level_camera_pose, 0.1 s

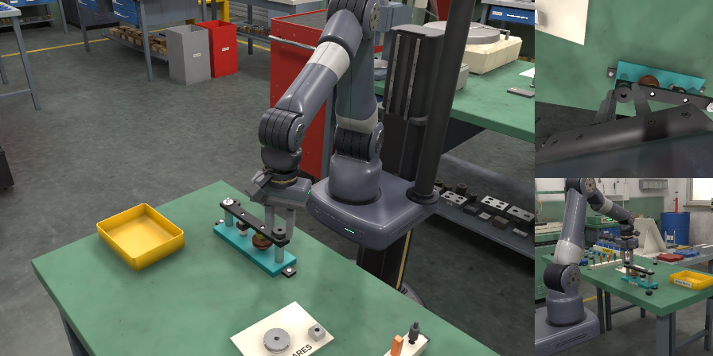R 29 559 743, 0 100 0, -94 0 33, 29. Base. Camera 1475, 0 51 86, 100 -1 0
R507640436500600500406500533029 B500500500

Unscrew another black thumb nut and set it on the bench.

R507640436500600500403500523000
